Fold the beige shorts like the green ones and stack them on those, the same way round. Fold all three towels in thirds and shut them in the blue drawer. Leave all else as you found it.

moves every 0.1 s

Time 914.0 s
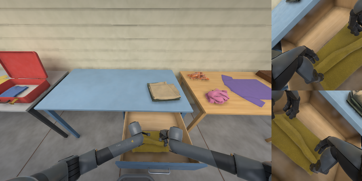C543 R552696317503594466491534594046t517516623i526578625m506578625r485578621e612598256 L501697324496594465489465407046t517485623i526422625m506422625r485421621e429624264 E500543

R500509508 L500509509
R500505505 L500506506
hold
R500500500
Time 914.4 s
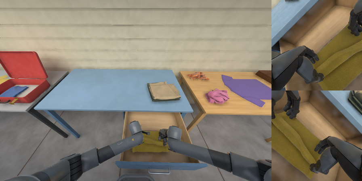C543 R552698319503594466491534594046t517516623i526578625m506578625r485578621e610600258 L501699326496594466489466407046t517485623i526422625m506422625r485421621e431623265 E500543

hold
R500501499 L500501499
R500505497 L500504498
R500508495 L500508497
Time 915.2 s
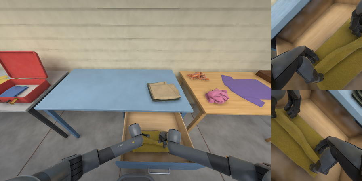C543 R552703316503594466491534594046t517516623i526578625m506578625r485578621e609602256 L501705324496594466489466407046t517485623i526422625m506422625r485421621e431624265 E500543

R499504499 L500504499
R500504499 L500504499
hold
hold
R500500500
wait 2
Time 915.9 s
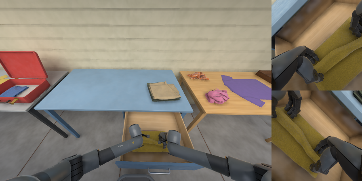C543 R552704316503594466491534594046t517516623i526578625m506578625r485578621e608603256 L501706324496594466489466407046t517485623i526422625m506422625r485421621e432624265 E500543

R500501499e501498503 L500501499
R500502499 L500502498
R501502499 L500502497
R500502498 L500502497
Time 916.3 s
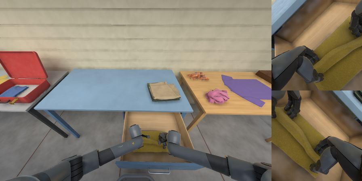C543 R552705315503594466491534594046t517516623i526578625m506578625r485578621e608602256 L501706323496594466489466407046t517485623i526422625m506422625r485421621e432624264 E500543

R500502496 L500501493
R500501495 L500501489
R500500494 L499500488
R499499493 L499500488
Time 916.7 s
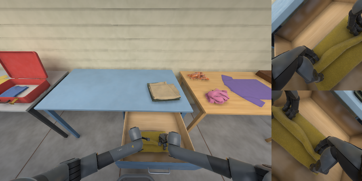C543 R552705313503594466491534594046t517516623i526578625m506579625r485578621e609603255 L501707319496594466489466407046t517485623i526422625m506422625r485421621e431625262 E500543

R499500491 L499500487
R500500490 L500500487
R500500490 L500500487
R500499490 L500500486
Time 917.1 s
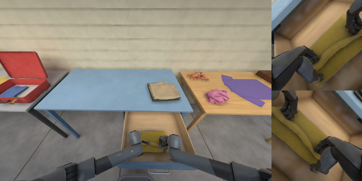C543 R551705309503594466491534594046t517516623i526578625m506579625r485578621e610602253 L501707313496594466489466407046t517485623i526422625m506422625r485421621e429626258 E500543

R500500489 L499500486
R500500489 L499500486
R499500490 L500500486
R500499490 L500499487
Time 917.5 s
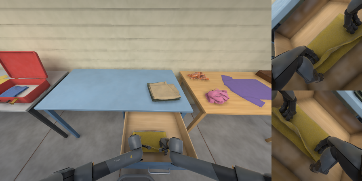C543 R551705305503594466491534594046t517516623i526578625m506579625r485578621e611602250 L501706307496594466489466407046t517485623i526422625m506422625r485421621e427626254 E500543

R500498489 L499499488e495500496
R500497489 L500497488
R499497490 L500497488
R500497490 L500496489
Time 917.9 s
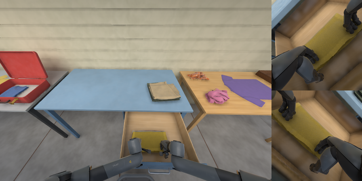C543 R551704300503594466491534594046t517516623i526578625m506579625r485578621e612601247 L501705302496594466489466407046t517485623i526422625m506422625r485421621e425626252 E500543

R500494492 L499495491
R500493494 L500493492
R499492494 L500492493
R500491495 L500491494
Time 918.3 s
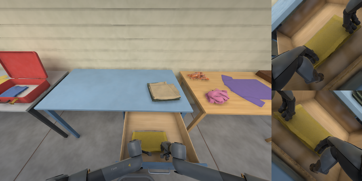C543 R551701297503594466491534594046t517516623i526578625m506579625r485578621e613599245 L501702299496594466489466407046t517485623i526422625m506422625r485421621e423626249 E500543

R500489498 L499489497
R500487501 L500487500
R500491501 L500491501
L500497501
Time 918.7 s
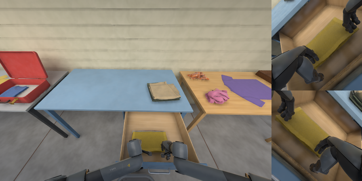C543 R552697297503594466491534594046t517516623i526578625m506579625r485578621e615596244 L501698298496594466489466407046t517485623i526422625m506422625r485421621e422626248 E500543

hold
hold
R500492503501500500500t500503500i500497500m500497500r500497500 L500492501501500500500
R500482506502500500500t500505500i499495500m500495500r500495500e506489503 L500482503503500500500
R502473508504500500500i499494500m500495500r500495500e509483502 L499472505504500500500
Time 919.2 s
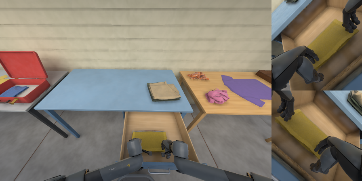C543 R551693298503595468491533594041t517518623i526575625m506576625r485576621e616594245 L501694299496595468489468406046t517485623i526422625m506422625r485421621e421626248 E500543

R503466509506500500500t500504500i499494500m500495500r500495500e511480498 L498465507505500499500
R504462506508500501500t500504500i499494500m500495500r500495500e512477493 L498463509507500499500
R504462503510501501500i499494500m500495500r500495500e512475489 L497464509508501499500
R506464499512502501500t500503500i499494500m500495500r500495500 L494467509508501499500
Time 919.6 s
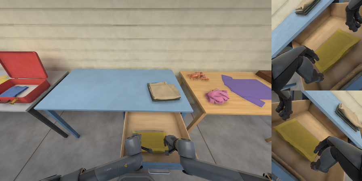C543 R553677301502598479491521597030t517523623i525568625m506570625r485570621e622584242 L500679303497597478488478403046t517485623i526422625m506422625r485421621e418624249 E500543

R507466495515503500500t500504500i499494500m500495500r500495500 L492471509509501499500e486494503
R508469492516503500500t500504500i499493500m500495500r500495500 L489474509509501499500
R509472491517503501500t500504500i499493500m500495500r500495500 L488476510509502499500
R509480490517502501500t500504500i499493499m500495500r500495500 L487479509509502499500
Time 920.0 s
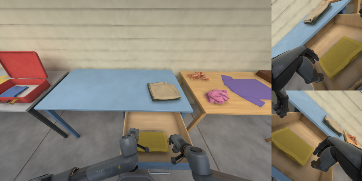C543 R556663300500600503496497600019t517527624i525560625m506564625r486564621e625573233 L496667308499600491486491401046t517485623i526422625m506422625r485421621e411622249 E500543

R510487489516502500500t500504500i499493499m500495500r500495500 L486481509510501499500
R510495485516504499500t500504500i499494500m500495500r500495500 L486484510509501498500
R510501480516505499500t500505500i500495500m500495500r500495500 L486487510507501498500
R511504473516504498500t500505500m500494500r500495500 L486489509507501499500
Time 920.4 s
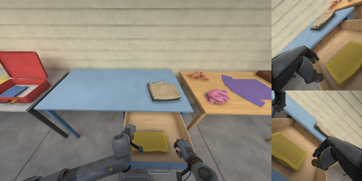C543 R561660294502596526501474596007t517531624i524553625m506558625r486558621e625569224 L490660312501600504484504401046t517485623i526422625m506422625r485421621e404618247 E500543

R512505467516504497500t500505500m500494500r500495500e495503481 L485489509507501499500
R511507464516505498500t500505500m500495500r500495500e494507480 L485491509507501499500
R511508464516505498500t500505500e492511478 L484491509507501499500
R509509467515505497500t500505500e489517479 L482491509507501499500
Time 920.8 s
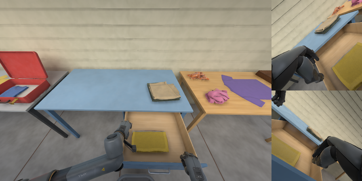C543 R566661281507587549505451587000t517537624i524551625m506552625r487552621e622571215 L483655317502599515483515403046t517485623i526422625m506422625r485421621e397613244 E500543

R507512470515505497500t500505500 L480492510507501499500
R506521474513505497500t500507498i500496499m500498499 L478491511507501498500e480482494
R506531477511505497500t502516494i499491496m500495497 L476492511506500498500e480481493
R504537482509505497500t502514494i499491496 L476492511506500499500e483482492
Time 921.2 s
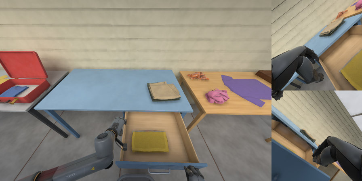C543 R569670270515575564509434575000t517541623i524551625m506550624r487551621e615583207 L474652322505597525482525405046t517485623i526422625m506422625r485421621e389606241 E500543

R502538488507505497500t501508497i500494498m500498499 L479494509506500499500e486484491
R501539494504503498500t501501499i500498499m500501500 L482495507504500499500
R500540499502502499500t500501499m500501500 L483496507503500499500
R500540504500501499500i500498499m500499500 L486497506503500500500
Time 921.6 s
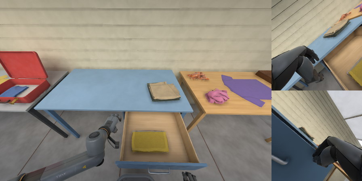C543 R570687267520569570511427568000t517541623i524552625m506551624r487551621e605599205 L465649325506595531482532407046t517485623i526422625m506422625r485421621e383599238 E500543

R500537506m500499500 L488498505502500500500
R501530507 L492499503
R500522506 L495500502501499500500
R500511504 L498500501
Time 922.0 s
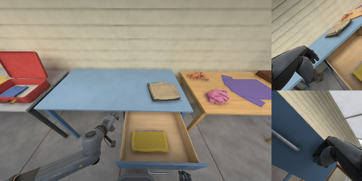C543 R570700270521568570510427568000t516540623i524552625m506550624r487551621e597608209 L461648327506594533483534407046t517485623i526422625m506422625r485421621e382597236 E500543

hold
Rt501503500i500497499
R500500499
hold
hold
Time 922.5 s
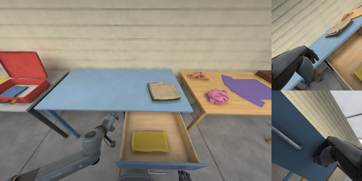C543 R570701270521569569510428569000t517540623i524552625m506550624r487551621e597609209 L461648327506594533483534407046t517485623i526422625m506422625r485421621e382597236 E500543

R500500505
R500500510
R501500511
R501500511
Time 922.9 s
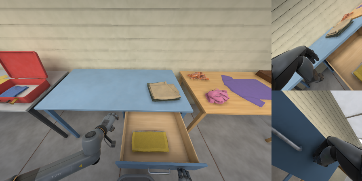C543 R570701273521569569510428569000t517540623i524552625m506550624r487551621e597609210 L461648327506594533483534407046t517485623i526422625m506422625r485421621e382597236 E500543

R500500512
R500499514i500499500
R500500517
R500500520
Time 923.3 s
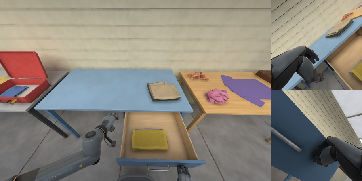C543 R570701279521569569510428569000t516540624i524550624m506550624r487551621e598610212 L461648327506594533483534408046t517485623i526422625m506422625r485421621e382597237 E500543

R500500523t500503499
R500500525
R500500527
R501500529
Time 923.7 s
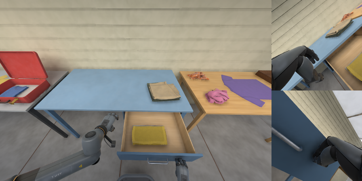C543 R570701288521569569510428569000t516540624i524550624m506550624r487551621e598611216 L461648327506594533483534408046t517485623i526422625m506422625r485421621e382597237 E500543

R501500531
R501500532
R501500534
R501500535t501503499
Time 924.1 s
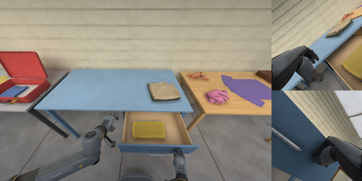C543 R571701301521569569510428569000t516539624i524550624m506550624r487551621e598613222 L461648327506594533483534408046t517485623i526422625m506422625r485421621e382597237 E500543

R501500534
R501500534i500501500
R501500535
R501500535
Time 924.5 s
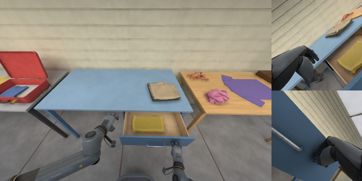C543 R571701315521569569510428569000t516539623i524550624m506549624r487551621e596616229 L461648327506594533483534408046t517485623i526422625m506422625r485421621e382597237 E500543

R501500534t500502499
R501500534
R501500533
R501500533
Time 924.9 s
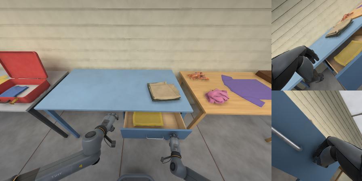C543 R571701329521569569510428569000t516539623i524550624m506549624r487551621e594618236 L461648327506594533483534408046t517485623i526422625m506422625r485421621e382597237 E500543

R501500532
R501500531
R501500529
R500500528
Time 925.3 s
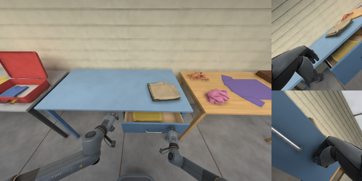C543 R571701342521569569510428569000t516539623i524550624m506549624r487551621e591620244 L461648327506594533483534408046t517485623i526422625m506422625r485421621e382597237 E500543

R500500526
R501500525
R501500523
R500500521
